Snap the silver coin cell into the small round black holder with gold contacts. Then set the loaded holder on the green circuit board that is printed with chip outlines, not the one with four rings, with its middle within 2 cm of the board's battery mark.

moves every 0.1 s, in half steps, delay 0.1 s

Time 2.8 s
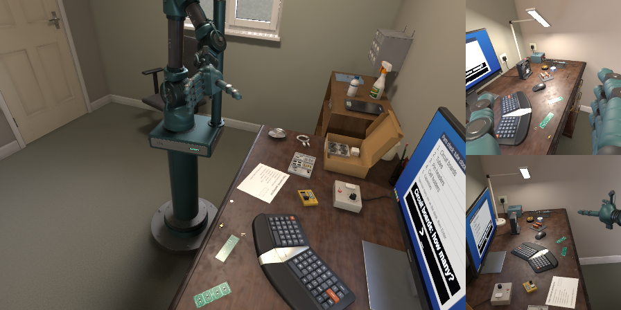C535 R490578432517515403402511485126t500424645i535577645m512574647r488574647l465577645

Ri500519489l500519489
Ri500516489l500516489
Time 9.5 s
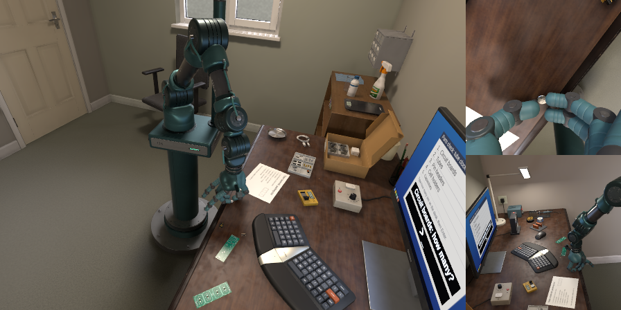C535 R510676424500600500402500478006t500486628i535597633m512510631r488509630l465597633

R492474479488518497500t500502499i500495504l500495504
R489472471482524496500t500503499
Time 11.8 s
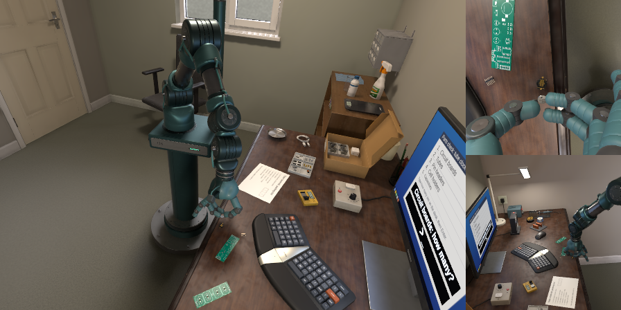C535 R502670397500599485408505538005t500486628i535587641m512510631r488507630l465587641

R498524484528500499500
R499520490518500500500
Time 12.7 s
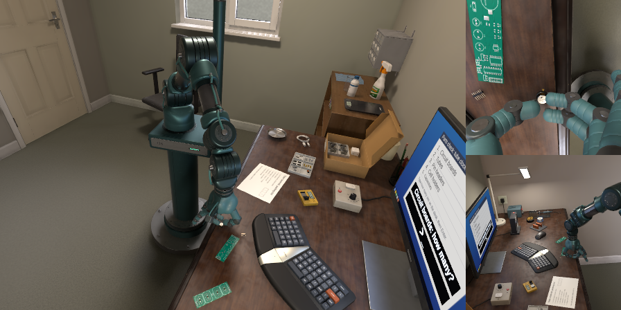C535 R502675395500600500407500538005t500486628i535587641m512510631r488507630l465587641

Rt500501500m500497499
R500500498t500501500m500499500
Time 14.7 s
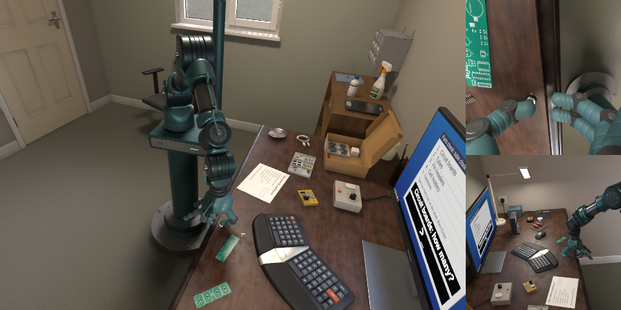C535 R498675395500600500407500538018t500481628i535603629m512517630r488517631l465603629

R498512500
R500512500
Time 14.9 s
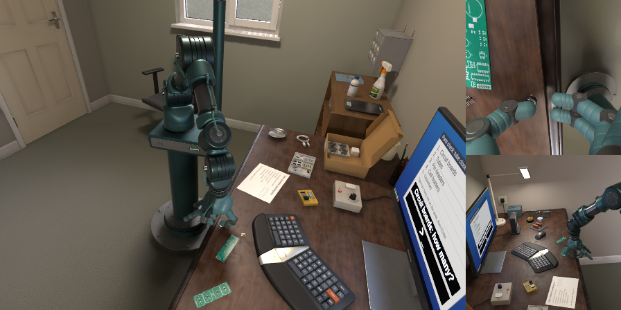C535 R498676395500600500407501538018t500482627i535603629m512517630r488517631l465603629

hold
Rt500498502
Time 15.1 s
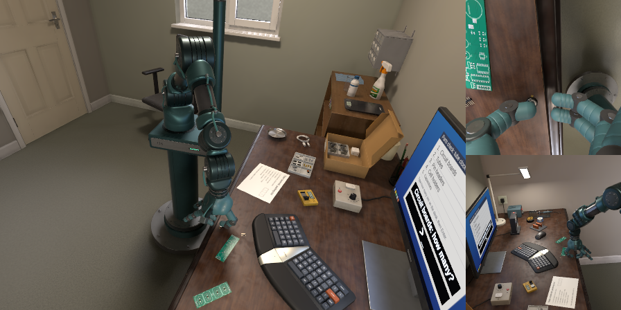C535 R498676395501600500407501538017t500482626i535603629m512517630r488517631l465603629

R498502502t500498503
R498494502t500497504
R500488502
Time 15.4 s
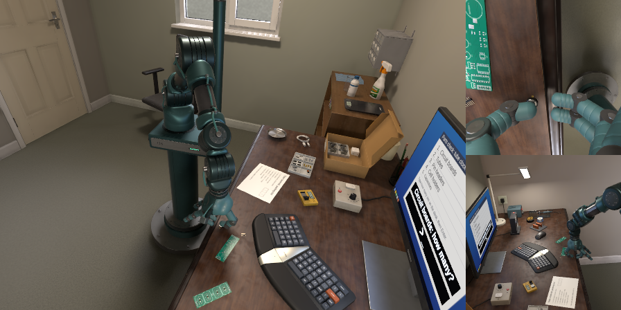C535 R498676395501600500407501538017t500482627i535603629m512517630r488517631l465603629

R500486502
R510490499t500499500
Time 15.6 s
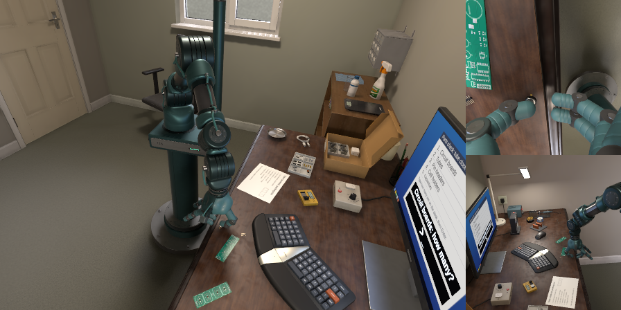C535 R498675395500600500407500538019t500481629i535603629m512517630r488517631l465603629

R524496499t500500499
R530504497t500501499
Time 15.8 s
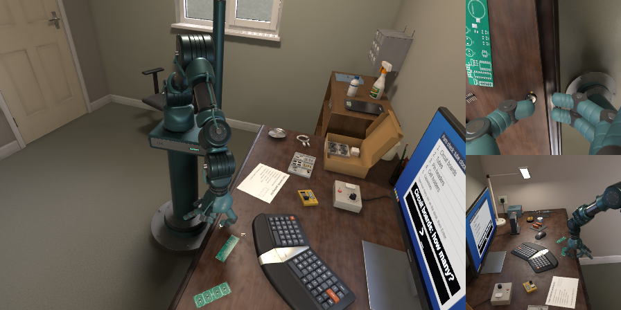C535 R499674395500600500407500538019t500480629i535603629m512517630r488517631l465603629

R518510498
R506514499
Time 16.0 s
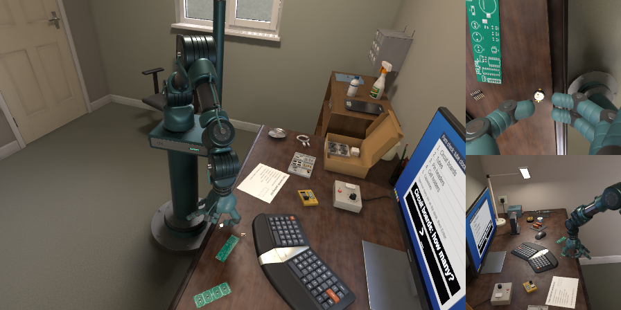C535 R501674395500600500407500538019t500480629i535603629m512517630r488517631l465603629

R500512500
hold
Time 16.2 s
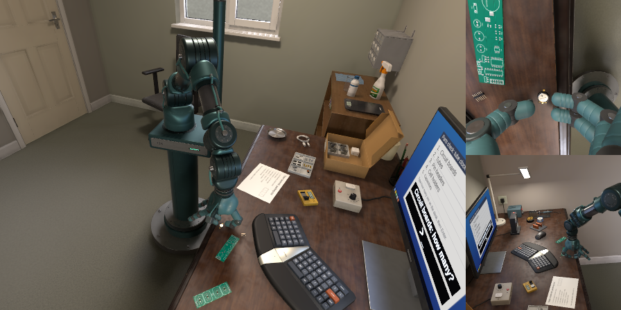C535 R502675395500600500407500538019t500480629i535603629m512517630r488517631l465603629

hold
R500500500
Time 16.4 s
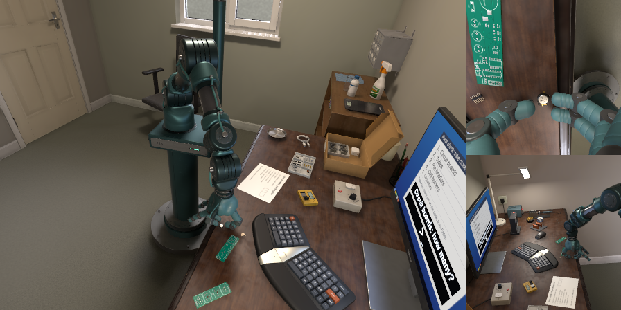C535 R502676395500600500407500538019t500481629i535603629m512517630r488517631l465603629

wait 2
Rt500504499m500497500r500496499
Rt500505499m500495500r500495499
Rt500505500r500495500
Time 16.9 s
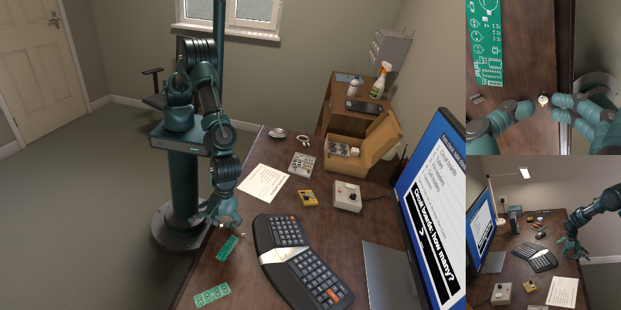C535 R502676395500600500407500538018t500481629i535603629m512517630r488516631l465603629

Rt500504500m500495500r500495500
Rt500503500m500495500r500495500
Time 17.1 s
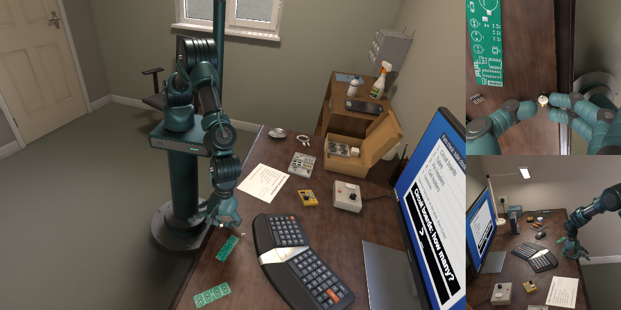C535 R502676395500600500407500538011t500484628i535603629m512514630r488513630l465603629

Rt500501500m500498500r500495500
Rt500499499m500500499r500495500
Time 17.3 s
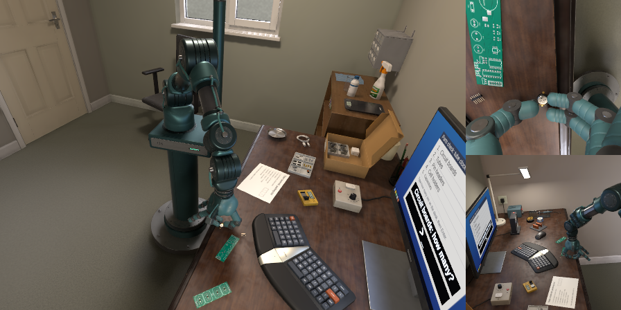C535 R502676395500600500407500538008t500485629i535603629m512512631r488510630l465603629

Rt500500499m500499499r500498500
Rt500502498i500498502m500497499r500500499l500498502
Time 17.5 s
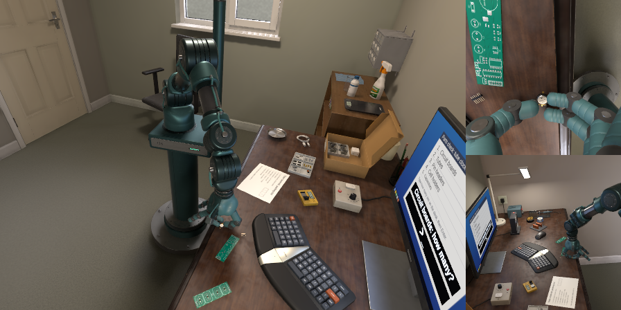C535 R502676395500600500407500538007t500485629i535603629m512512631r488507631l465603629

Ri500495504l500495504
Rt500503499i500495505l500495505
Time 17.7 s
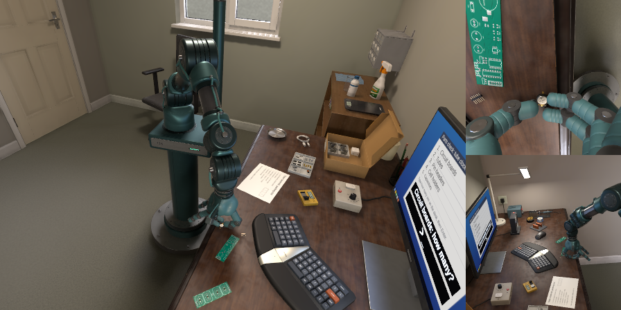C535 R502676395500600500407500538007t500485629i535602629m512512631r488507630l465602629

Ri500495504l500495504
R500496500i500495504l500495504
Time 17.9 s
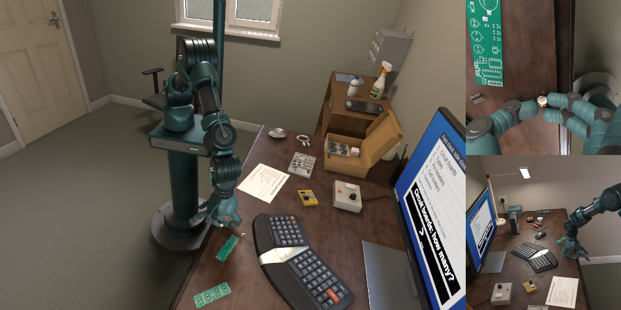C535 R502676395500600500407500538007t500485629i535598633m512512631r488507630l465598633

R500488500
R501476492494500501500
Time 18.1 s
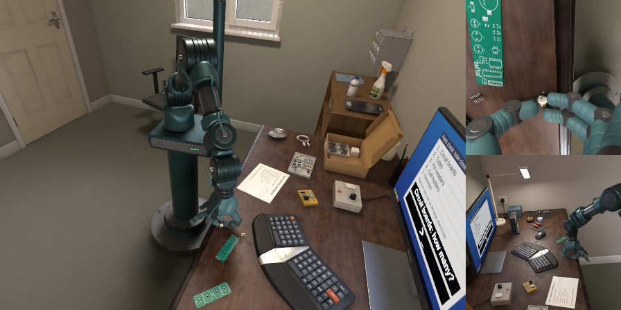C535 R502676395500600500407500538007t500485629i535596635m512512631r488507630l465596635

R500464482484498500500
R501462470474496501500
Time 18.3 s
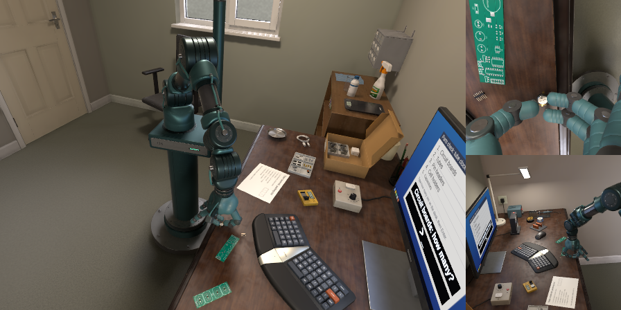C535 R502673394500600497407501538006t500485629i535594636m512512631r488507630l465594636

R501468458466496500500
R501478442470496503500
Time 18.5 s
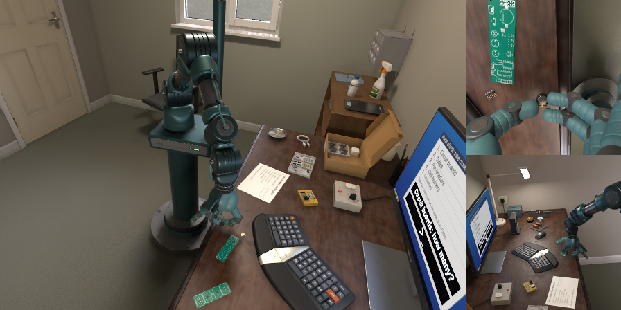C535 R502670391500600491407504537006t500485629i535594636m512512631r488507630l465594636

R499486421480494502500
R502498416498492502500
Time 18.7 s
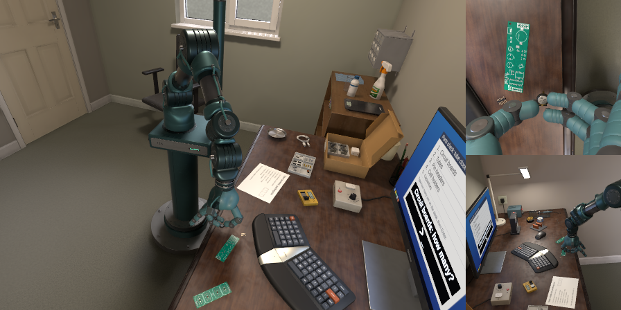C535 R502667384500598478406507534006t500485629i535594636m512512631r488507630l465594636

R503510424518494500500
R503520438530494499500
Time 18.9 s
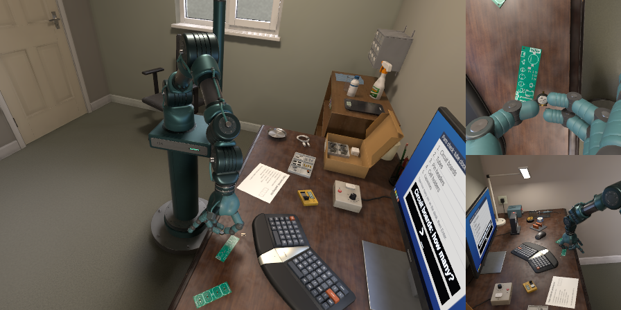C535 R502667378500597478406507532006t500485629i535594637m512512631r488507630l465594636

R500530452532496500500
R498534466524496501500
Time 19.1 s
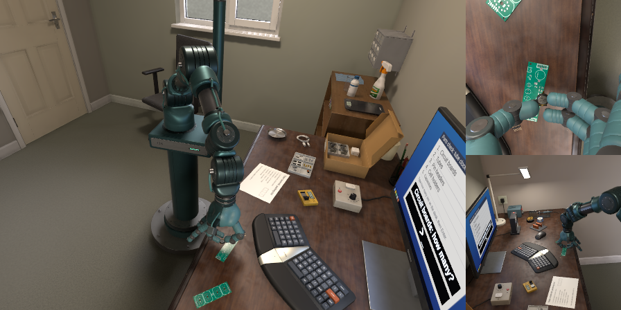C535 R503669371500600490405503531006t500485629i535594637m512512631r488507630l465594637

R500532480514498500500t500502499i500499501m500496497l500499501
R501522490
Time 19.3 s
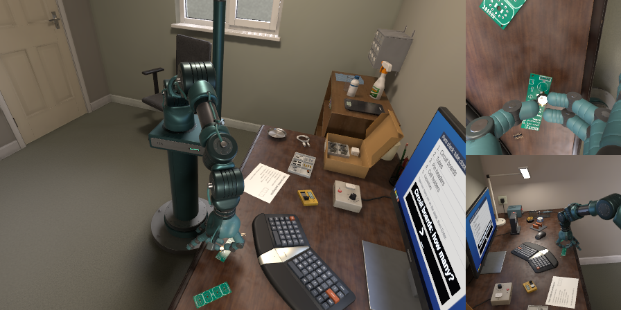C535 R503673368500600498405500530006t500485629i535594637m512512631r488507630l465594637

R498516496502500500500i500500499m500496498l500500499
R500510500i500502498l500502498
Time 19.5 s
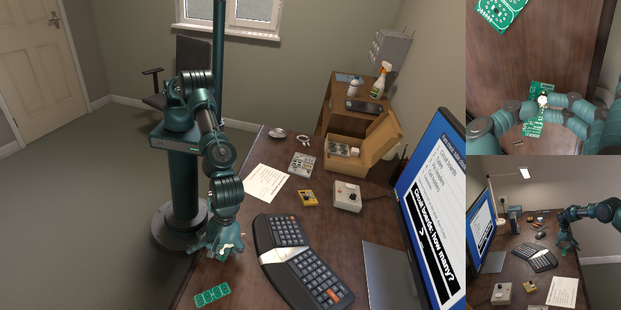C535 R503675367500600499405500530007t500485629i535593637m512512631r488507630l465593637

Ri500502498l500502498
R500500500i500498501l500498501
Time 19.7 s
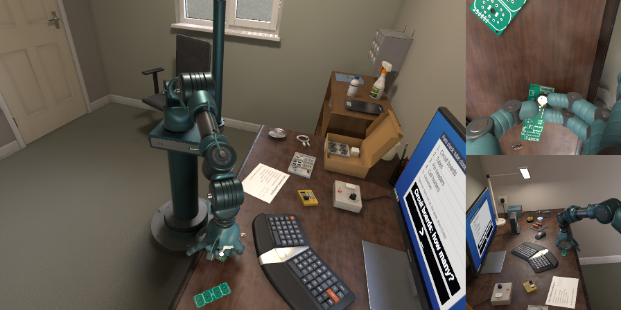C535 R503676367500600500405500530007t500485629i535593637m512512631r488507630l465593637

hold
hold
Rt500501499i500500501m500498499l500500501
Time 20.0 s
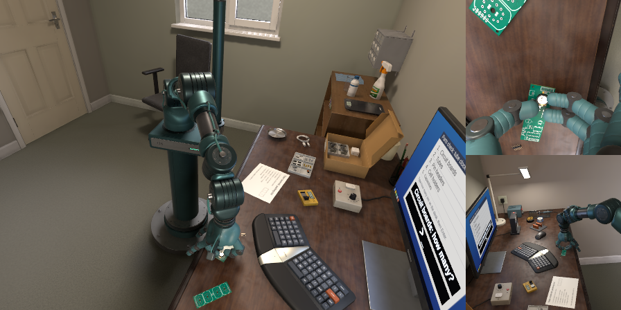C535 R503676367500600500405500530007t500485629i535592637m512512631r488507630l465592637

R500498500t500499500i500502499m500499500l500502499
Rm500501500r500501500
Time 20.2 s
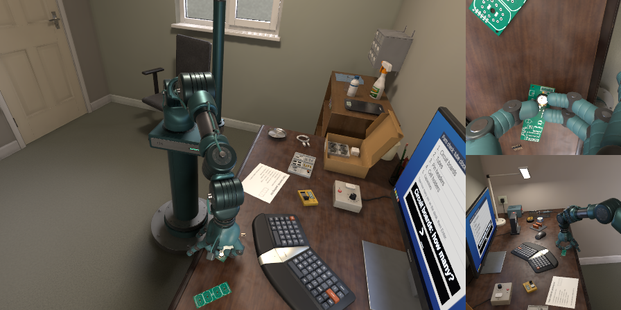C535 R503676367500600500405500530007t500485629i535592637m512512631r488507630l465592637

Rt500499500i500503498l500503498
Rt500498500i500503498m500502500r500502500l500503498
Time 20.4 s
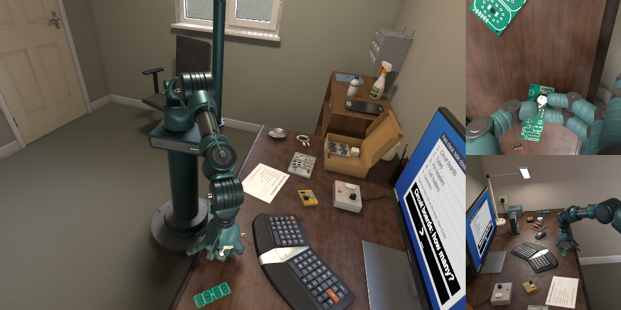C535 R503675367500600500405500530007t500485629i535591639m512512631r488508630l465591639

R500496500t500496500i500505496m500504500r500507501l500505496
R500492500i500504497r500508501l500504497
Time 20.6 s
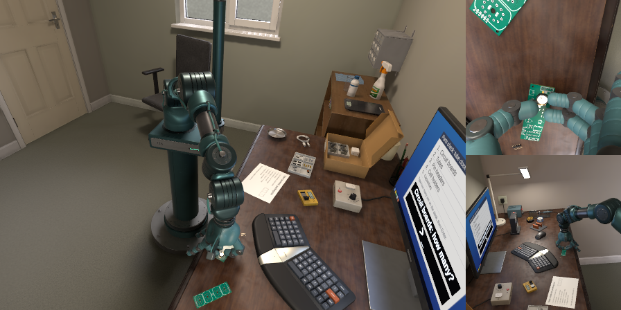C535 R503675367500600500405500530008t500484629i535593637m512513631r488508630l465593637

R500484502498500500500t500498500i500504497l500504497
R501472508492500499500
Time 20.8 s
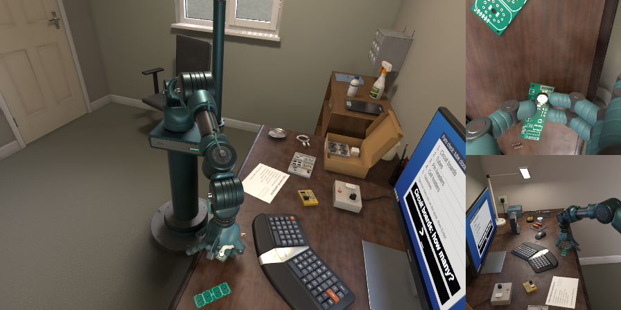C535 R503675367500600500405500530014t500482629i535594637m512515631r488513630l465594637

R502460514482500500500i500504497l500504497
R501452522472500501500i500504496l500504496
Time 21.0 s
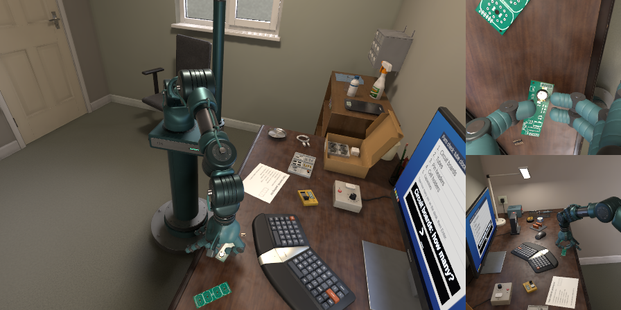C535 R503672368500600496405501530017t500482629i535597634m512516631r488516631l465597634

R501452528464500500500i500504496l500504496
R500452532460500499500
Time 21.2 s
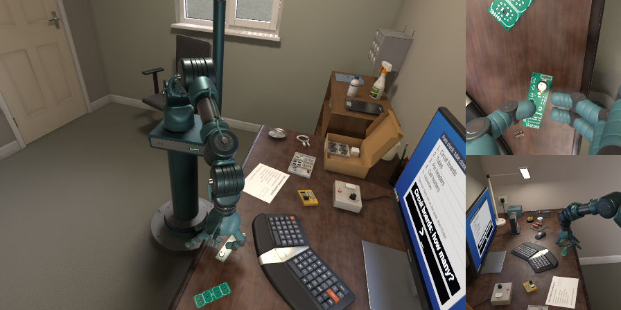C535 R503667370500599486405504530017t500481629i535598634m512516631r488516631l465598634

R498456532460500499500
R499462530462500502500
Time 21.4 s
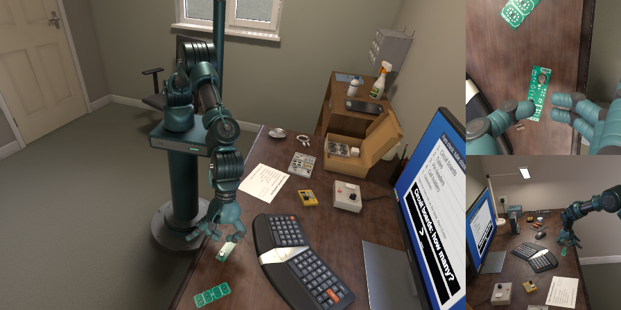C535 R503664372501597476405508529017t500481629i535597634m512516631r488516631l465597634

R499470526466500500500
R500482516478500499500
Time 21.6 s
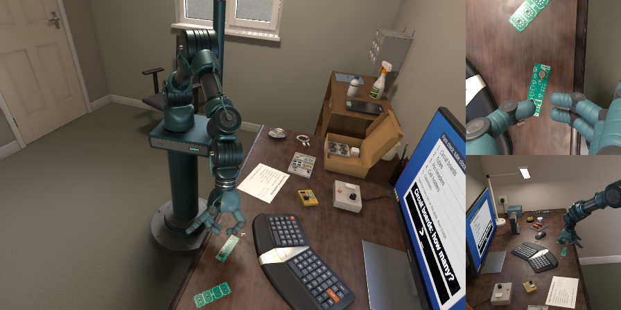C535 R503659375500592461405512527017t500481629i535597634m512516631r488516631l465597634

R499492506l500504496
R500498500
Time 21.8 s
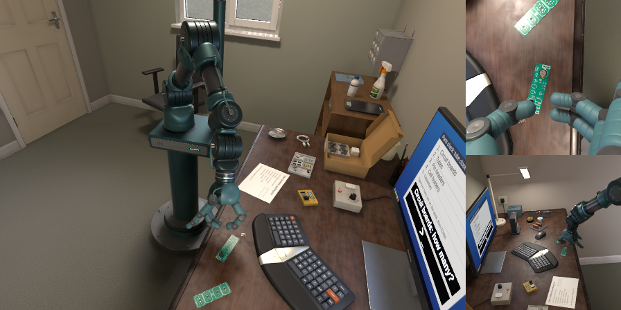C535 R503657377501589455405514526017t500481629i535597634m512516631r488516631l465597634

Ri500504496
hold
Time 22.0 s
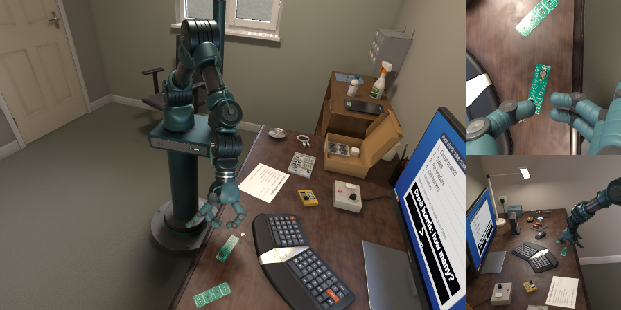C535 R503657377501589455405514526017t500481629i535597634m512516631r488516631l465597634

hold
hold
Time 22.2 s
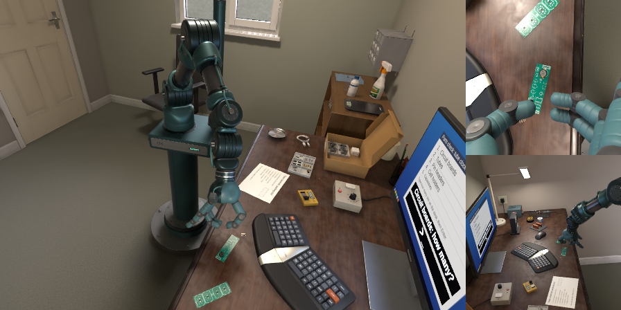C535 R503657377501589455405514526017t500481629i535597634m512516631r488516631l465597634

hold
hold
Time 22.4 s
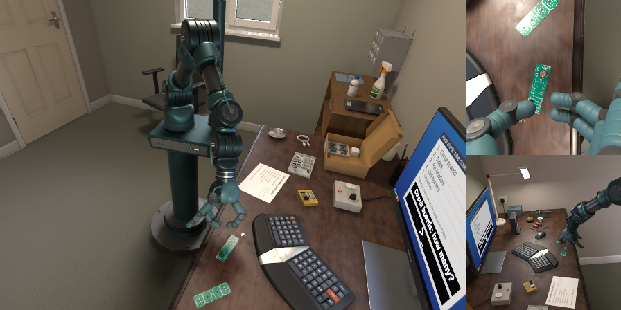C535 R503657377501589455405514526017t500481629i535597634m512516631r488516631l465597634

hold
hold
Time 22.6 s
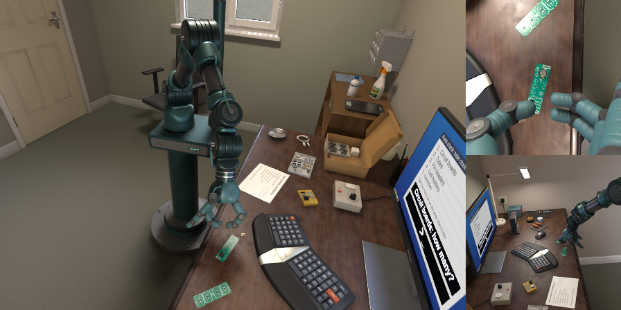C535 R503657377501589455405514526017t500481629i535597634m512516631r488516631l465597634

done
